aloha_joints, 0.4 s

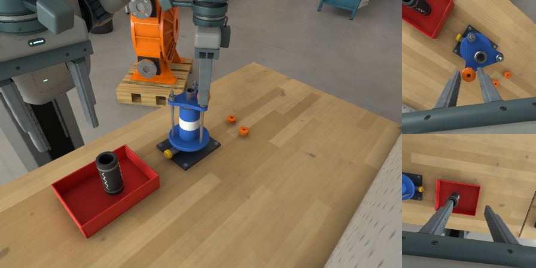R joints 126 52 -96 114 -61 101 -97, 481 -279 265, 0 0 -100, -33 -94 0, 74. L joints 128 11 -117 87 -51 77 85, 599 7 213, 0 0 -100, -39 92 0, 39. Torso joints 613. Camera 797 -474 541, -28 69 -66, 91 42 5
[2.226, 0.191, -2.037, 1.512, -0.894, 1.347, 1.489, 0.31, 2.203, 0.910, -1.683, 1.992, -1.058, 1.763, -1.691, 0.58, 0.613]

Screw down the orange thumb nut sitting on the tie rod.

[2.354, 0.108, -2.255, 1.512, -0.691, 1.212, 2.444, 0.31, 2.201, 0.911, -1.684, 1.994, -1.060, 1.761, -1.690, 0.58, 0.614]
